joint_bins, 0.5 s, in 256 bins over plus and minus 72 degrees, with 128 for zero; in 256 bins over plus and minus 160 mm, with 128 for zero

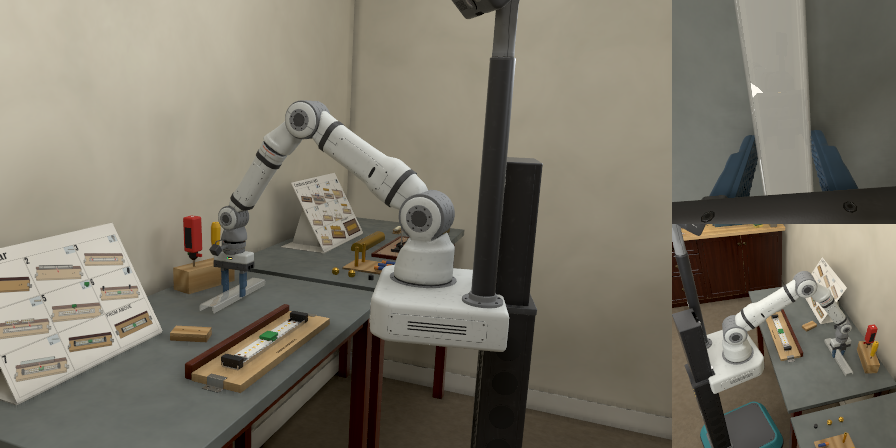R joints 17 52 94 0 34 85, 611 -168 24, -1 0 -100, 98 -20 -1, 45. Torso joints 609. Base. Camera 35 1494 587, 16 -97 -20, -98 -17 3

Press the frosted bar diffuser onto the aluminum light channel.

115 108 150 128 126 142 90 128 128 128 128
